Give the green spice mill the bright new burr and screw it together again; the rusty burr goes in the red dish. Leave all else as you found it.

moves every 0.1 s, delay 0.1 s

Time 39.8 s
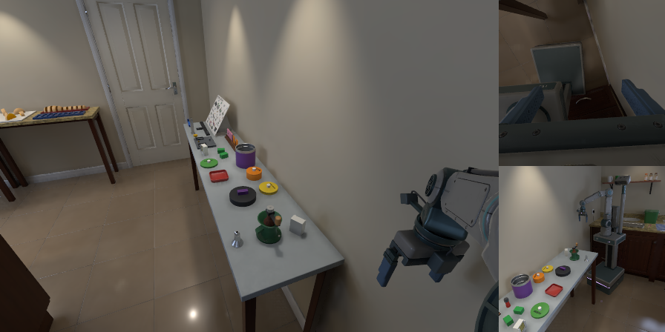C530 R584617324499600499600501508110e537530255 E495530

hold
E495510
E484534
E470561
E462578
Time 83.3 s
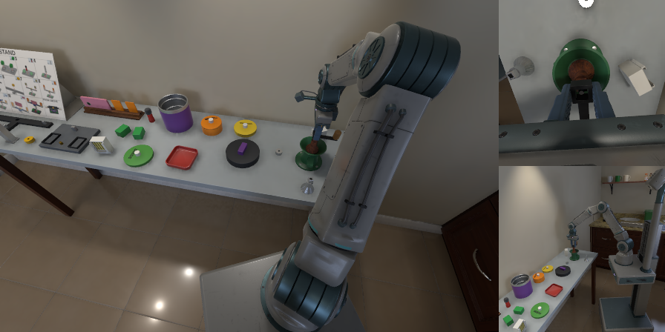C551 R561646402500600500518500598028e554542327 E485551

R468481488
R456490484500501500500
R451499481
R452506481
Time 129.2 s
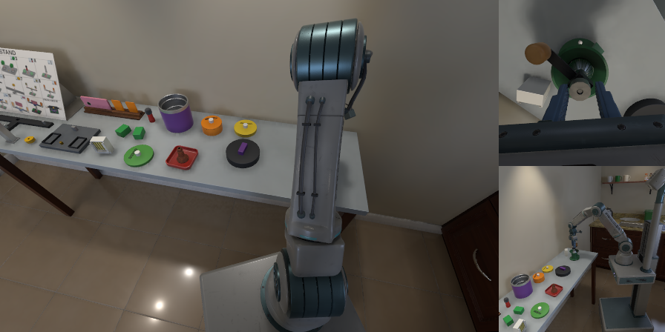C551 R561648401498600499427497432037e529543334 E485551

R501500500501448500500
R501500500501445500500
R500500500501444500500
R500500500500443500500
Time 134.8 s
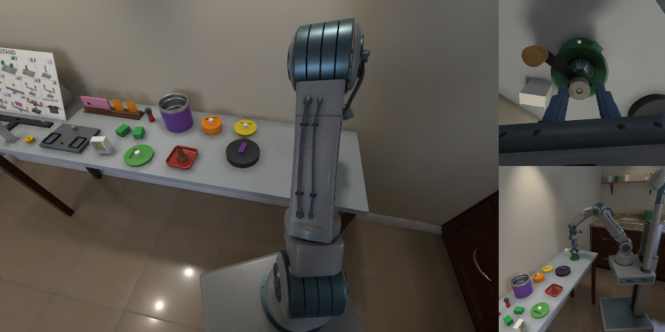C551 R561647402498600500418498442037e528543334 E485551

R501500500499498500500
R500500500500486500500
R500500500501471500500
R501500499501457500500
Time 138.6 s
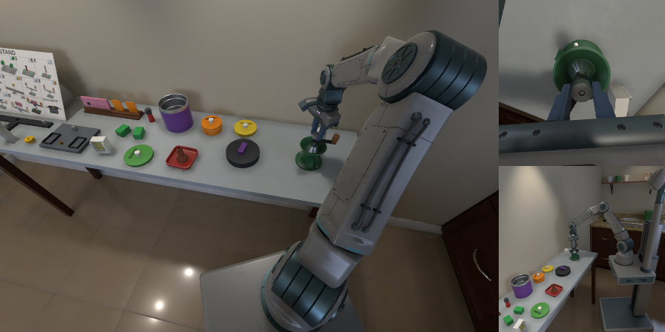C551 R561648402498600500469499595028e563545325 E485551

R500499500499555500500
R500499500499556500500
R500499499499557500500
R500499499499557500500
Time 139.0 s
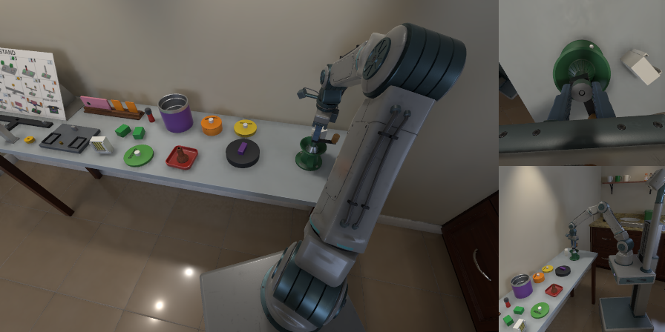C551 R561648402498600500548501588028e556543326 E485551

R500499499499556500500
R500499499499556500500
R499499499499556501500
R499499499499556501500
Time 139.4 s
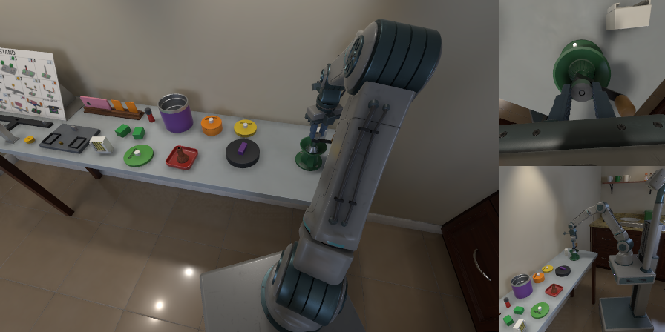C551 R561648402499600500597501523028e549542328 E485551

R499499499499557500500
R499499499499557500500e489499503
R499499499499556501500
R499499499499556501500
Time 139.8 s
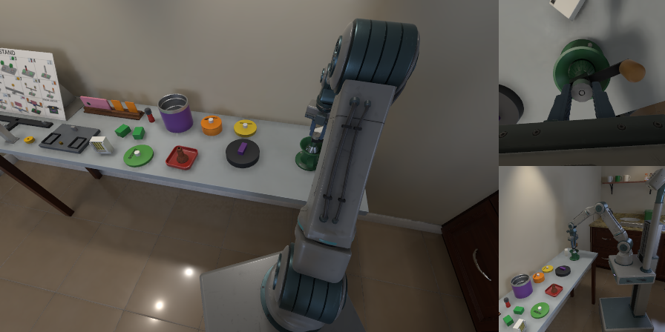C551 R561648401499600499582501442028e543541329 E485551

R499499499499556500500
R498499499499556500500
R498499499499556500500
R498499499499555500500
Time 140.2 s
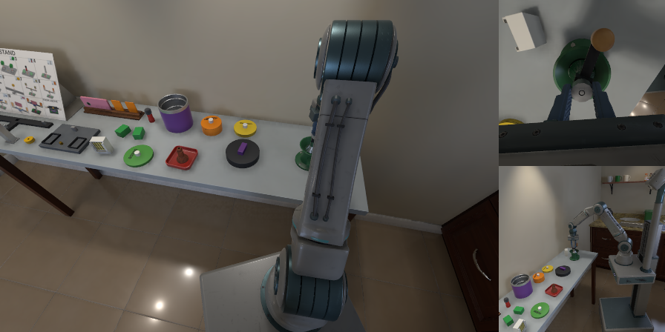C551 R561648401498600499512500401028e537542331 E485551

R498499499499548501500
R498499499499539501500
R498499499499530501500
R498499499499523501500
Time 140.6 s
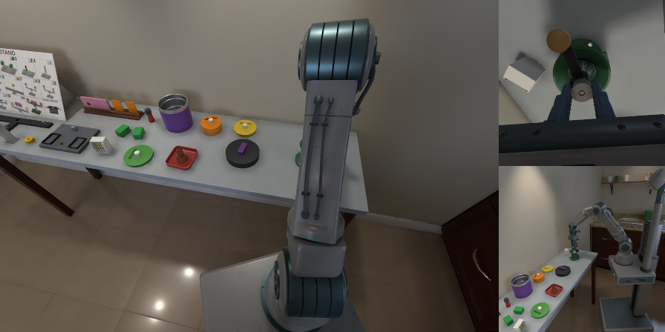C551 R561648401498600500449499414028e531542333 E485551

R498499500499519501500
R498499500499517501500
R498499500499514501500
R498499500499512501500
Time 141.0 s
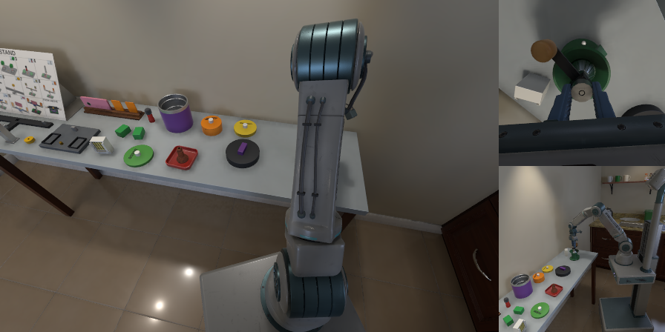C551 R561648401498600500427499432028e529543334 E485551

R497499500499512501500
R497499500499512501500
R497499500499512501500
R497499500499511501500
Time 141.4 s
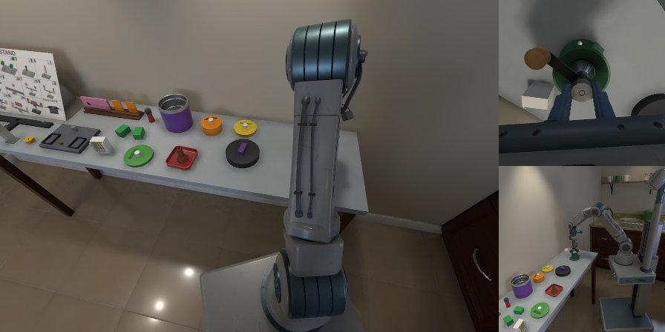C551 R561648401498600499416498446028e527543334 E485551

R498499500500509501500
R498499500500506501500
R498499500500504501500
R497499500500504501500
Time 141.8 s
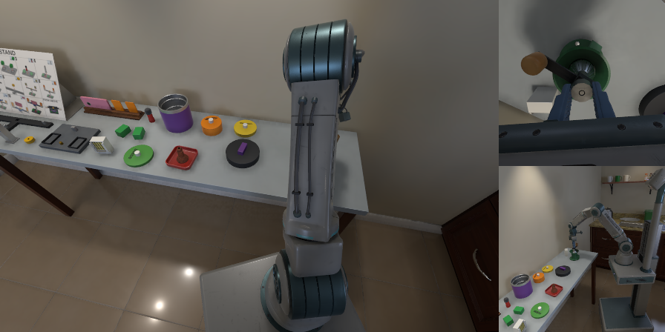C551 R561648401499600499410498456028e526544335 E485551

R497499500500504501500
R497499500500505501500
R498499500499505501500
R500500500500498500500
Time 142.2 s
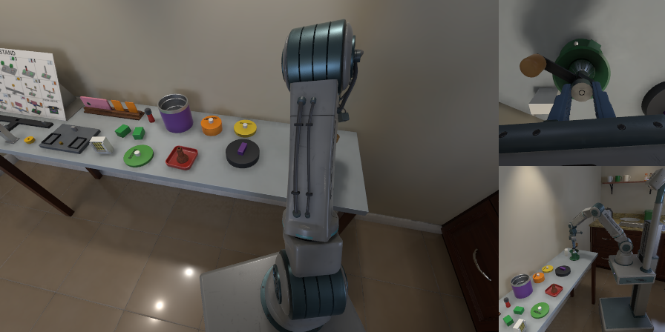C551 R561648401498600500408498460028e526544335 E485551

hold
hold
R499500499
hold
R499500499500500500532
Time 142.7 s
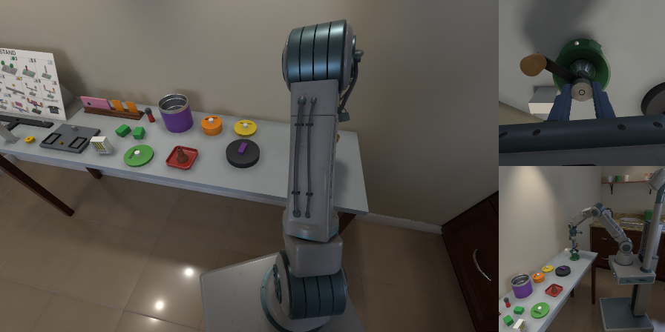C551 R561648402499600500409499458028e526544335 E485551

hold
hold
hold
R501492500
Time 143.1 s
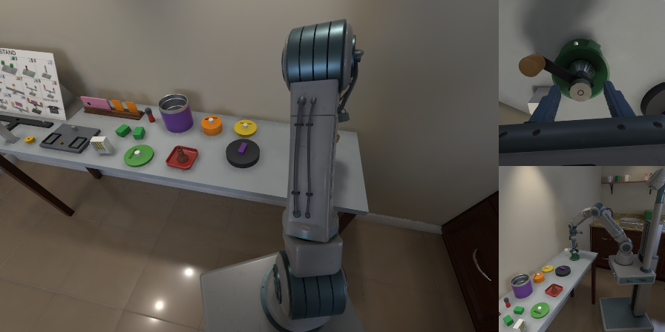C551 R561648401499600500409499458060e526544335 E485551

R500477500
R499463496
R496456488
R495459483
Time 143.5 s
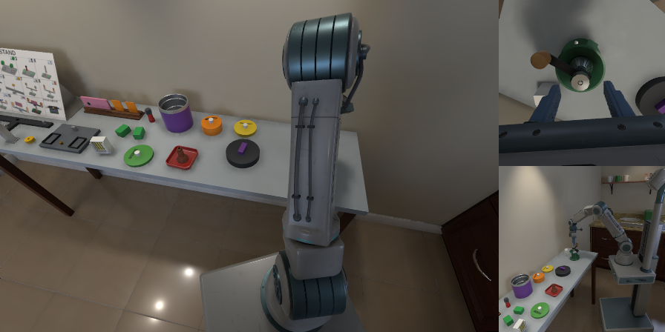C551 R561637400499600500409499458060e526541331 E485551

R494467482
R495479486
R498490494
R500498499
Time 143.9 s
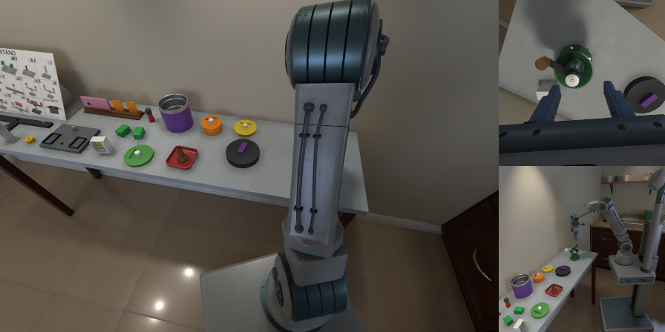C551 R559625394499600500409499458060e524533320 E485551

hold
hold
hold
hold
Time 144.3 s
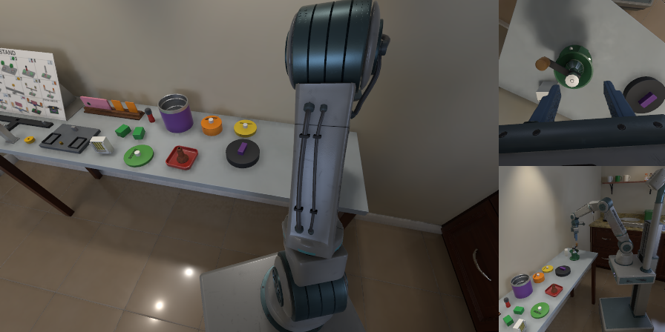C551 R559625394499600500409499458060e524533320 E485551

hold
hold
hold
hold
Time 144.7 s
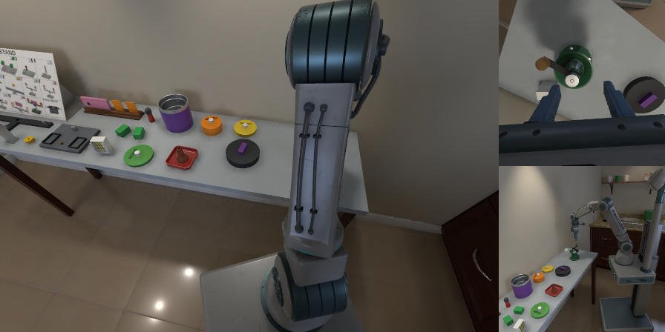C551 R559625394499600500409499458060e524533320 E485551

hold
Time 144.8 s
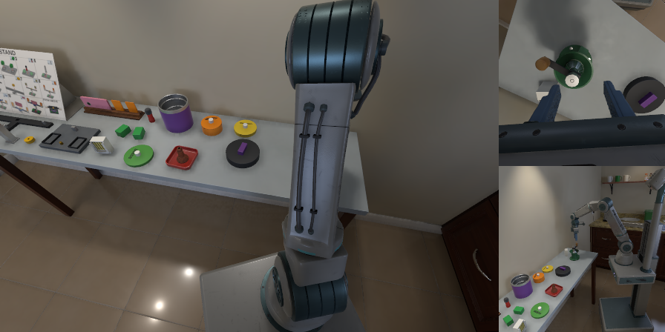C551 R559625394499600500409499458060e524533320 E485551

hold
hold
hold
hold
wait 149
done
